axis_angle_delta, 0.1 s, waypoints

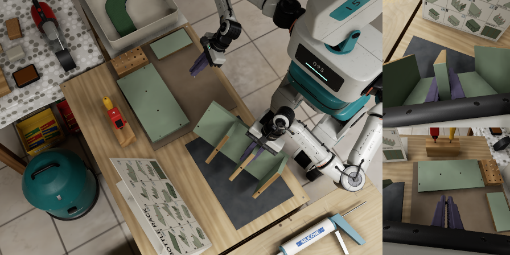R 418 -365 195, 52 -24 -82, -41 -91 0, 6. L 512 34 155, 50 -8 -86, 23 -95 22, 16. Base. Camera 937 314 1628, -22 -32 -92, -75 66 -5

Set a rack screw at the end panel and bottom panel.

right position: -0.1 0.0 0.0; rotation: -0.13 -0.38 -0.92 0.7; gripper: 0.0
left position: -0.7 -1.0 0.8; rotation: -0.42 0.33 0.85 17.1; gripper: 0.0
base: 0.0 0.0 0.0
